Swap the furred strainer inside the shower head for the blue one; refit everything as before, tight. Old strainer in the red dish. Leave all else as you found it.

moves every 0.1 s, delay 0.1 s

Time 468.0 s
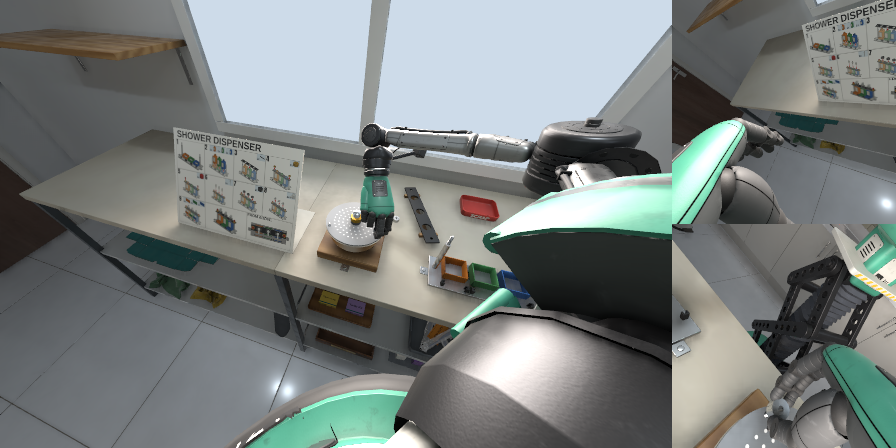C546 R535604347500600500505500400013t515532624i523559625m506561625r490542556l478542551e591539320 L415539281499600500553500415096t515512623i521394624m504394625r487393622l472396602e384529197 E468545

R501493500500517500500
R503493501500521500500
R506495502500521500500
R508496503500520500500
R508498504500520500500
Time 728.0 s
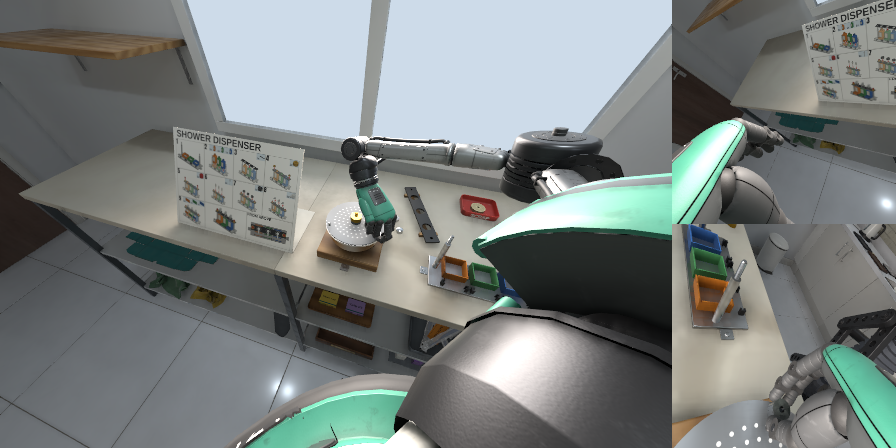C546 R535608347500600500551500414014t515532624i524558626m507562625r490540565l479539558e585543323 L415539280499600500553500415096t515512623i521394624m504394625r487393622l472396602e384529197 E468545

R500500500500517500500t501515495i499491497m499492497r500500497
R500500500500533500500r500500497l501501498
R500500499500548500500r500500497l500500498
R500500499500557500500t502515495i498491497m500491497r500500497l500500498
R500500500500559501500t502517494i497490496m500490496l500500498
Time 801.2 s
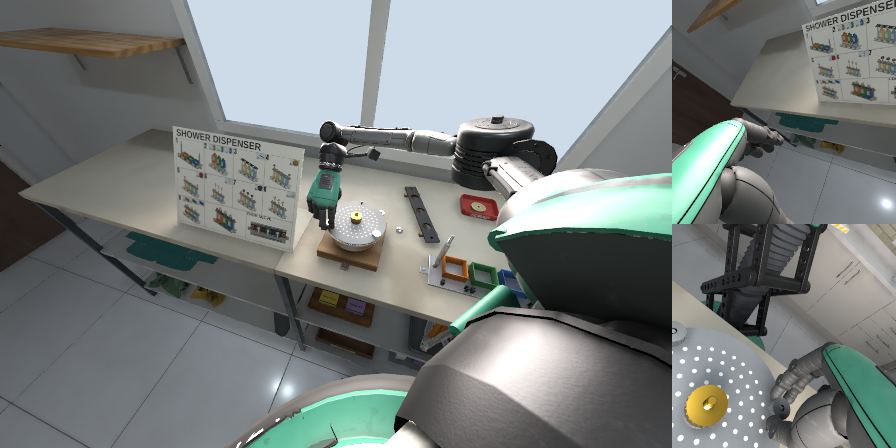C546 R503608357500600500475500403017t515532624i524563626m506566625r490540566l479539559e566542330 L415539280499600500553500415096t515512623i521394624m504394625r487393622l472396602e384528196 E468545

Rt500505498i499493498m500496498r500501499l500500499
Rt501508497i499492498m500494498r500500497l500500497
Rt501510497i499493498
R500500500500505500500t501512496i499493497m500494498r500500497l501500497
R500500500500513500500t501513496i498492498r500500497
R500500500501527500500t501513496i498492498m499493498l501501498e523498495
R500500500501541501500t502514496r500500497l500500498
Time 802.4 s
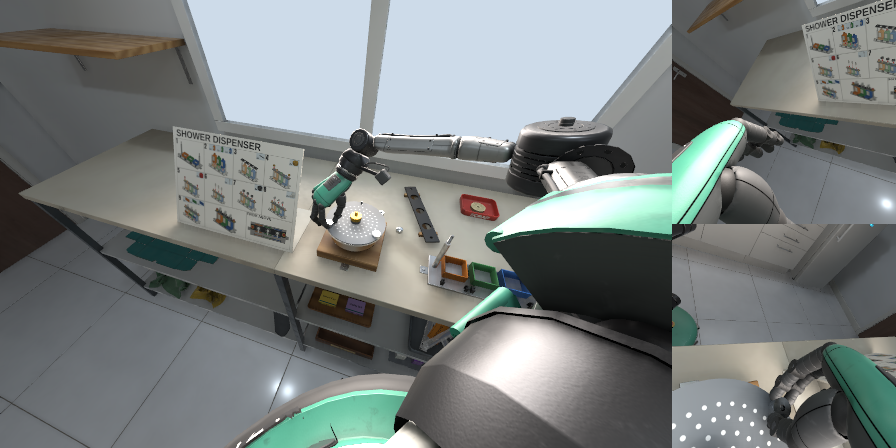C546 R503608357501600500409501459012t516534624i524560625m506564625r490541558l479540552e588539322 L415539280499600500553500415096t515512623i521394624m504394625r487393622l472396602e384528197 E468545

R499500502501546501500l500501499
R499500502501542501500
R499500502501540501500r499501499
R498500502500540501500
R499500502500541500500
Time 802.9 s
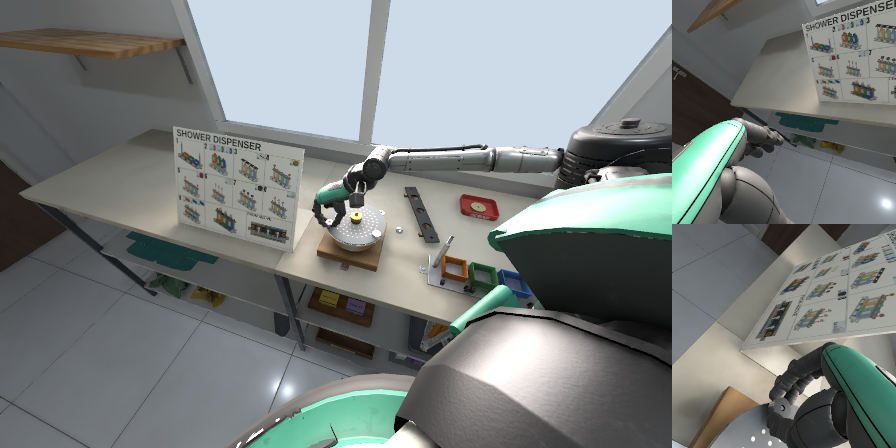C546 R503609356501600499407501537012t516534623i524559625m506563624r490542557l478542551e599537315 L415539280499600500553500415096t515512623i521394624m504394625r487393622l472396602e384528197 E468545

R499500503501543500500
R499500503501548500500
R499500503501550500500
R499500503501544500500
R500500503500537499500
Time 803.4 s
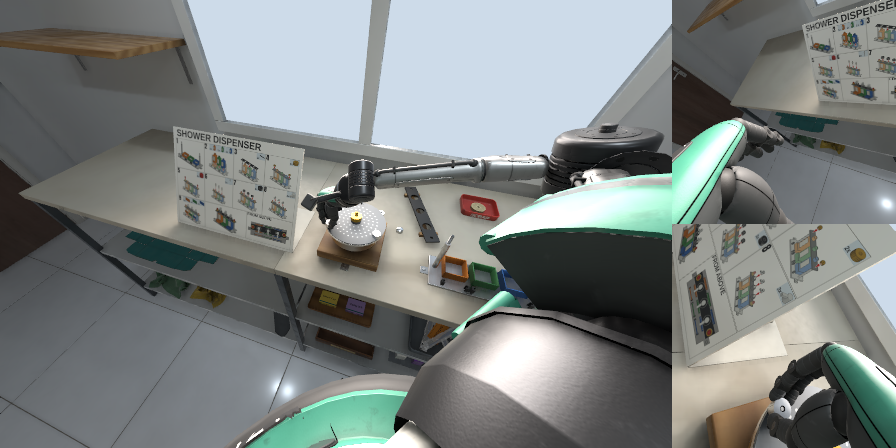C546 R502609357500600499460501592012t515534624i524558625m506563624r490542556l478542551e594540318 L415539280499600500553500415096t515512623i521394624m504394625r487393622l472396602e384528197 E468545

R501500503500533499500e474504515
R501500503500532499500
R501500502500532499500
R501500502500532499500
R501500502500532499500e472503511
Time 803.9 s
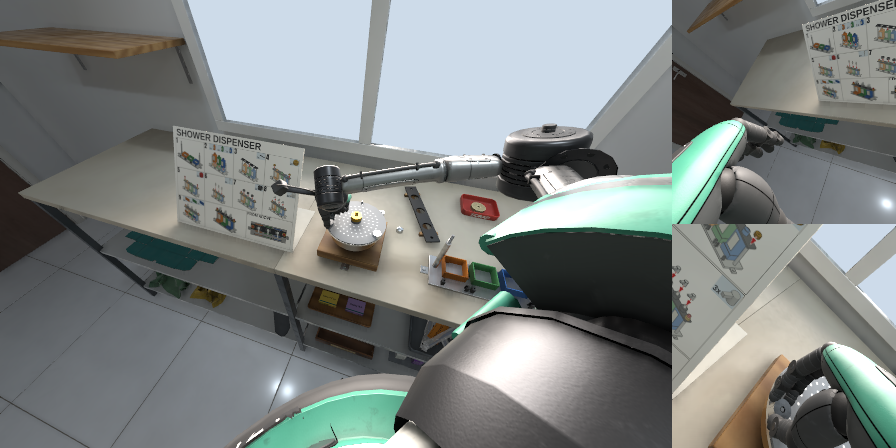C546 R502609357499600500518500598012t515533624i524558625m506562624r490542556l478542551e582543325 L415538280499600500553500415096t515512623i521394624m504394625r487393622l472396602e385528197 E468545

R501500502500532499500
R502500502500532499500t504520493i498493497m500493497r500501500
R502500501500532500500
R502500501499533500500
R502500501499529499500t508520493m499491497
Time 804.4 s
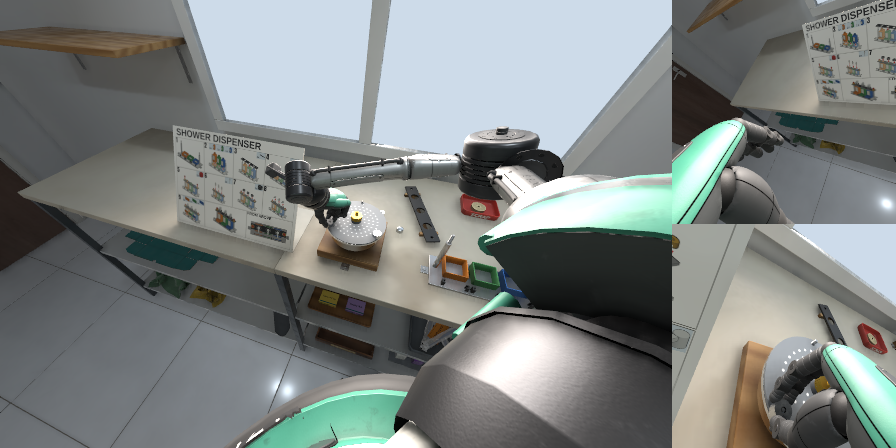C546 R502608357499600501566500575012t512533623i523557624m507563625r490543556l478542551e569546329 L415538280499600500553500415096t515512623i521394624m504394625r487393622l472396602e385528197 E468545

R502500500499518499500e487501502
hold
Rt510520493
hold
Rt510518494i499495498
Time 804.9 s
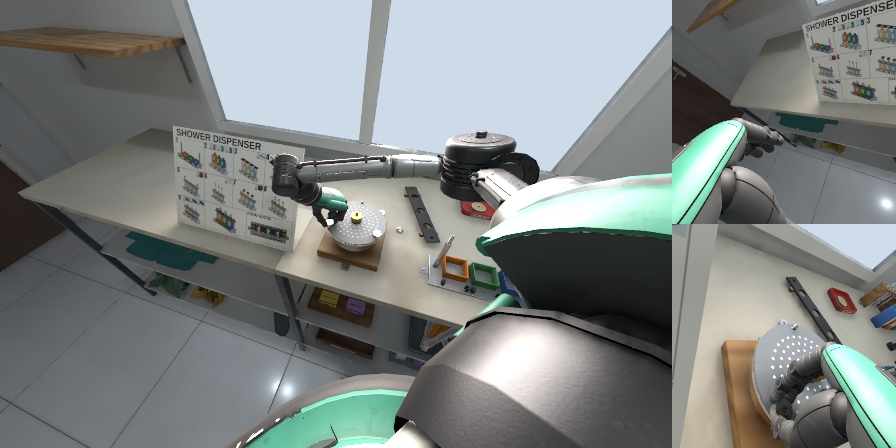C546 R502609357499600501584500555012t511534623i523556624m507564625r490543556l478542551e563548329 L415539280499600500553500415096t515512623i521394624m504394625r487393622l472396602e385528197 E468545

R501500500499499500500t504509498i499498499m499496499
R501500500499497500500t499500500i500501500m500501500
R501500500499491500500t499499500m500501500
R501500499500484499500t500499500i500502500m500502500
R501500499500470499500t500499500i500502500m500502500
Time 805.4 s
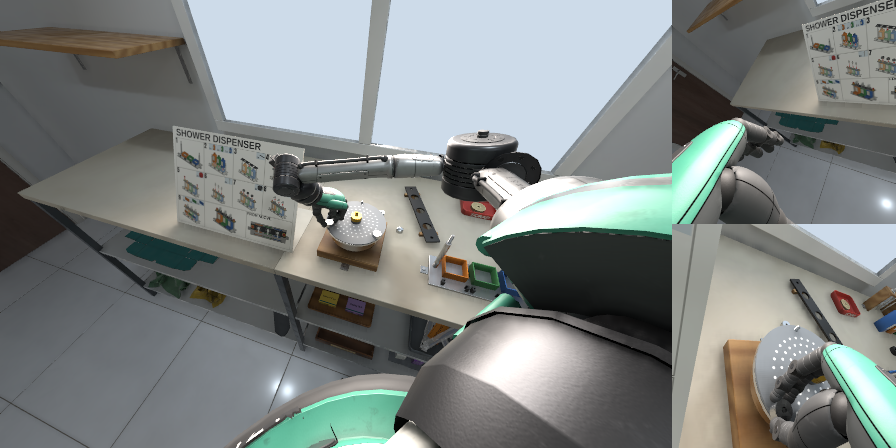C546 R502609358499600500581501559015t511531624i523558624m507565625r490543556l478542551e564547329 L415538280499600500553500415096t515512623i521394624m504394625r487393622l472396602e384528197 E468545

R501500499500455500500t500497499i500504500m500504500
R502499498499445500500t502492500i500510501m500506500r500499502l500498504
R503499497499441500500t503492500m500504500r500498506l500499503e551484483
R502499498500441500500i500507501m500501500r500499504l501498505
R501499498500442501500t502499500l501500503
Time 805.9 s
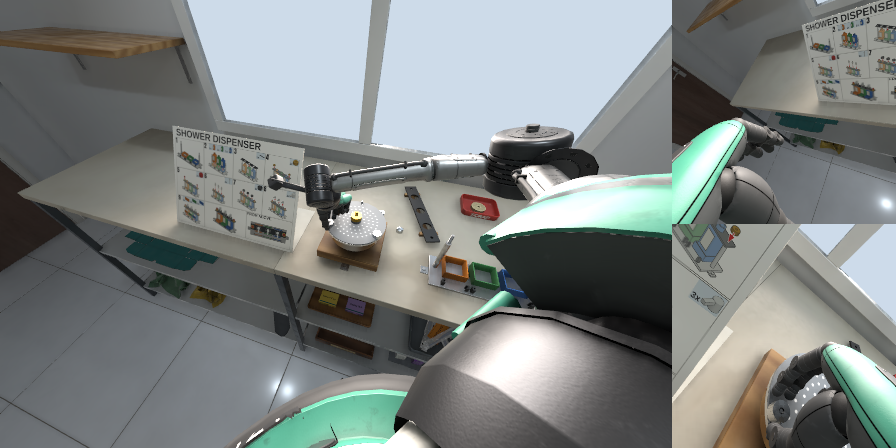C546 R502609357500600499518501598031t513524624i523567625m507571625r490541559l478540554e581542325 L415538280499600500553500415096t515512623i521394624m504394625r487393622l472396602e384528196 E468545

R501498499500457501500r500500502l500500503
R501498499500479501500t500501501l500500502
R500499500500494501500r500500502
R499500500r500500502l501500501
Rr500500502l501500501
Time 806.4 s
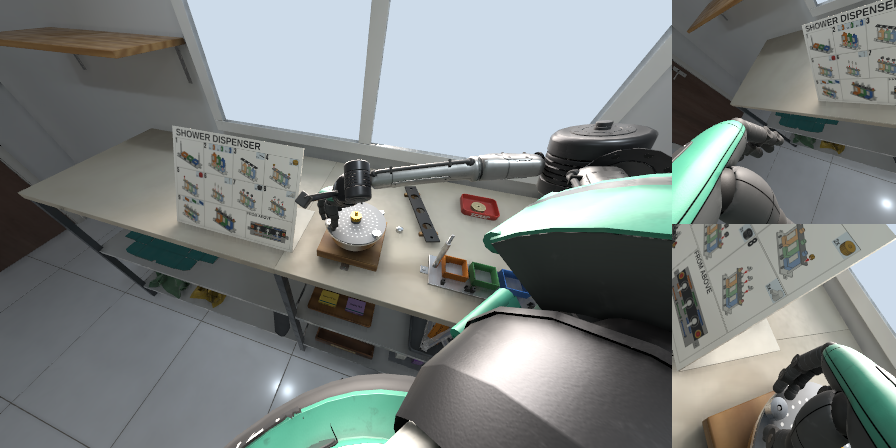C546 R503608357500600500460500592033t515523625i523570626m507570625r490541563l478540558e594539318 L415538280499600500553500415096t515512623i521394624m504394625r487393622l472396602e384528197 E468545

Rt500505500i500495500m500496500r500499503l501499502
Rt500506500i500494500m500495500r500499502
Rt500506500i500494500m500495500
Rt500506500i500494500m500495500
Rt500505500i500494500m500495500
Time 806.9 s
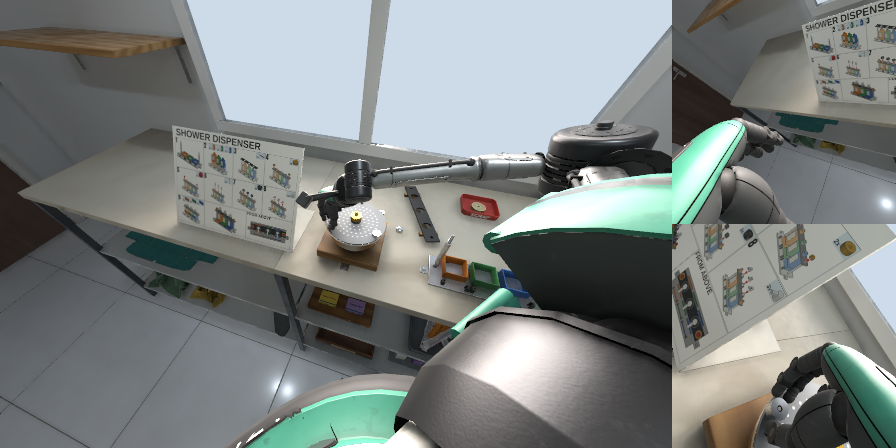C546 R503608357500600500460500592022t515528625i523564626m507566625r490540566l479539560e595539318 L415538280499600500553500415096t515512623i521394624m504394625r487393622l472396602e384528197 E468545

Ri500494500m500495500
Rt500500499i500499499m500495500
Rt501509498i499495498m499498499r500500499l500501499
Rt502517495i499491497m499495497r500500497l500500498
Rt503525491i498488496m499492495l501500497
R500500500500504500500i498488496m500491496r500500497l501500497
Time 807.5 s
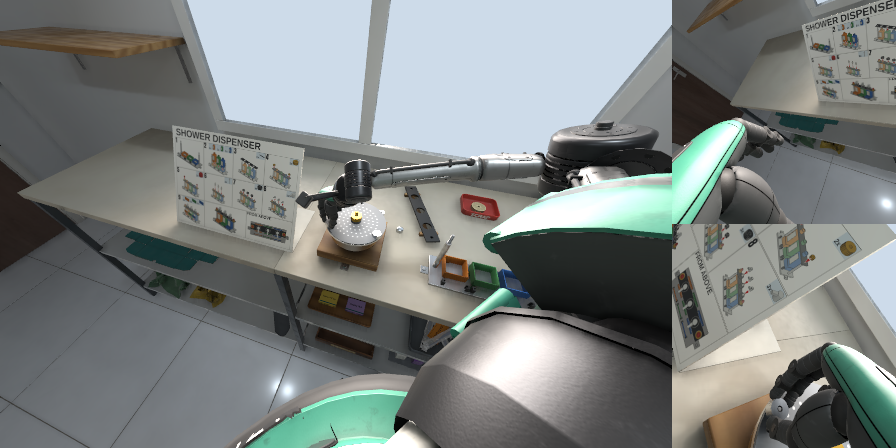C546 R503608357500600499460500592014t514532625i524560626m506561625r490540564l479539558e595539318 L415538280499600500553500415096t515512623i521394624m504394625r487393622l472396602e384528197 E468545

R500500501500514500500i497488496r500500497
R500500501500524500500t504522492r500500497l500500497
R500500501500529500500m499490496r500500497e478502513
R500500501500530499500
R501500501500531499500t507522492r500501497l500501498
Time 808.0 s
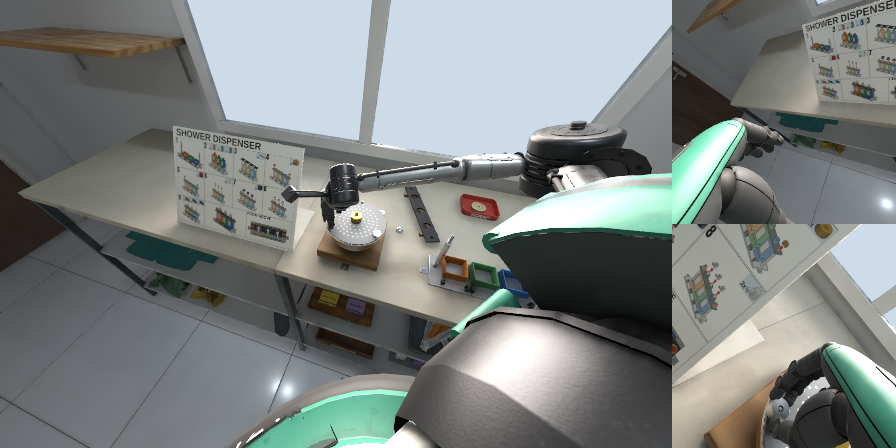C546 R502608357499600499492500600013t511532624i524559626m506562625r490540560l479539554e590540321 L415538280499600500553500415096t515512623i521394624m504394625r487393622l472396602e384528197 E468545

R501500501500531500500
R502500501500531500500
R503500501500530499500t509522492i499493497m500487494r500501499l500501499
R502500501500530499500
R502500501500527499500t512522492r500501499l500501499
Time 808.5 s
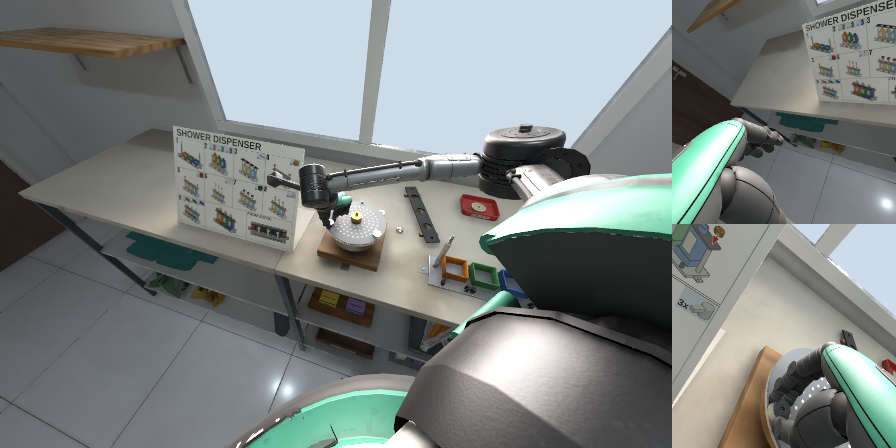C546 R502608357499600500542500591011t509533624i524556625m507562625r490541557l478541552e577544327 L415539280499600500553500415096t515512623i521394624m504394625r487393622l472396602e385528197 E468545

R502500501500517500500
Rt514522492m498487494r499501499l500501499
hold
Rt516522492r500501499
Rt515520493m499488495
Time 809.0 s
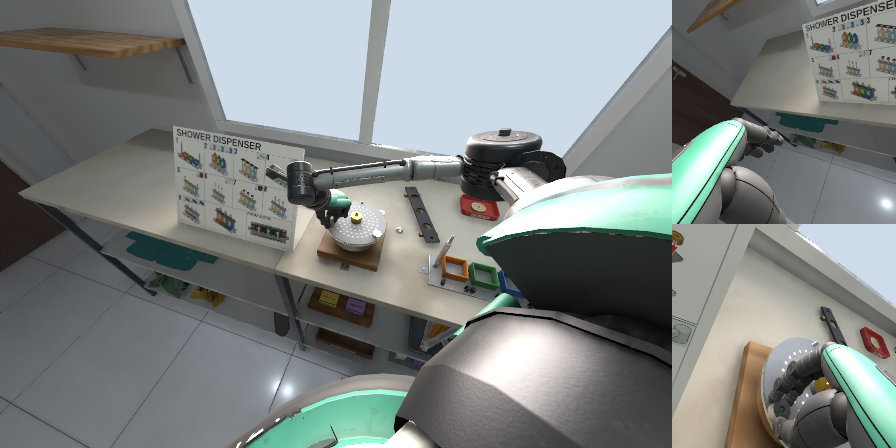C546 R502609357499600500560500580011t509534624i524556624m506562625r490542556l478542551e571546328 L415539280499600500553500415096t515512623i521394624m504394625r487393622l472396602e385528197 E468545

Rt507509498i499497499m500495498
R501499501t499500500i500500499m501500500
R501498500t499499500i500501500m501501500r500499500
Rt500499500i500502500m500502500e499496501
R501494500t501499500i500502501m500502500
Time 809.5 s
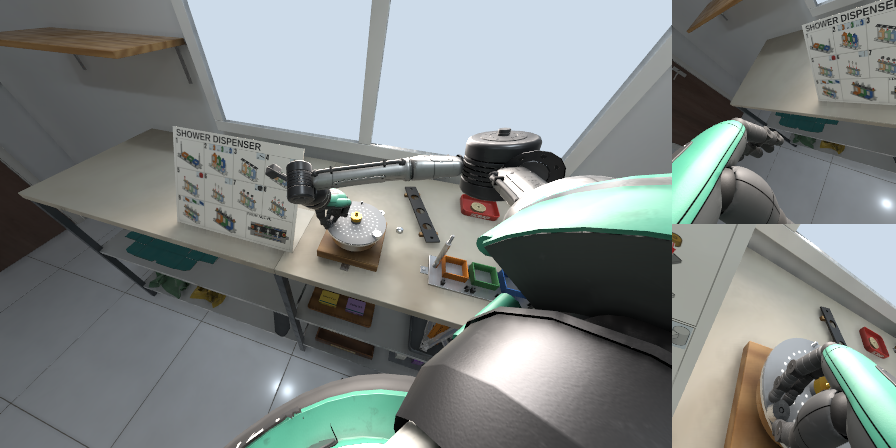C546 R502608357500600500560500580015t508531624i525557624m507564625r490542556l478542551e571546328 L415539280499600500553500415096t515512623i521394624m504394625r487393622l472396602e384528196 E468545

R500488500t501497500i500504500m500504500
R502480501500495500500t504491500i500513500m500509500r500499504l500498504
R505474504500487500500t505492500i499512500m500507500r500499503l500499503
R512474509500482500500t505495500m500503500r500499507l501498506
R517476513500480500500l501500503
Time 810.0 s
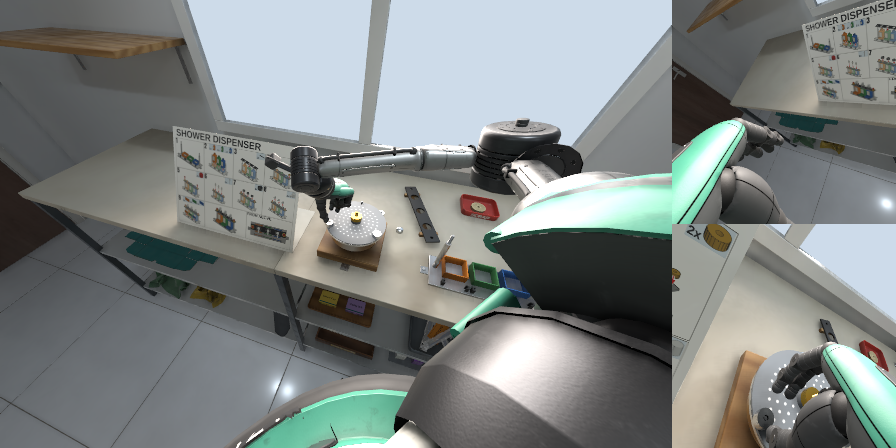C546 R504600358500600500551500586034t512522624i524570625m507572625r490541559l478540554e574542328 L415539280499600500553500415096t515512623i521394624m504394625r487393622l472396602e385528196 E468545

R522483516499480500500r500500503l500500503
R524489518500479500500t501500500r500500502l500500502
R525496519500480500500r500500502
R526499519500480500500
R526500520500480500500r500500502l500500501
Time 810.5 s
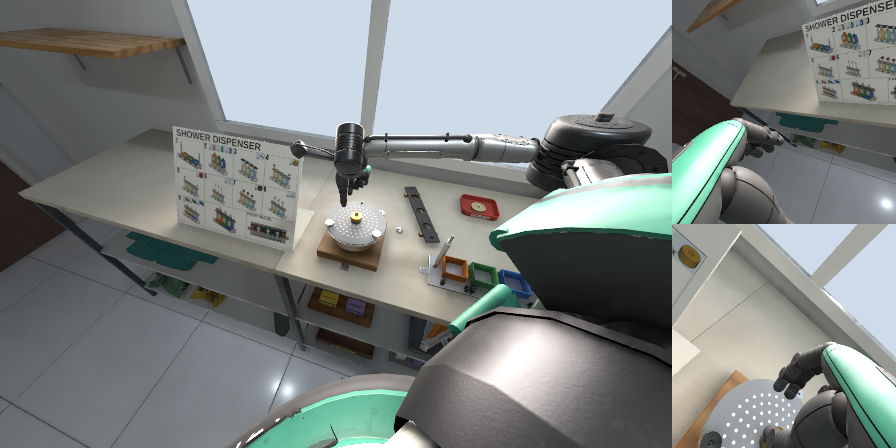C546 R515594367500600500517500598034t515522624i524571625m507571625r490540565l478540558e591537320 L415539280499600500553500415096t515512623i521394624m504394625r487393622l472396602e384528196 E468545

R526501520500480500500
R526502520500480500500
R527504520500480500500l501499501
R526505519501480500500
R526506519501480501500
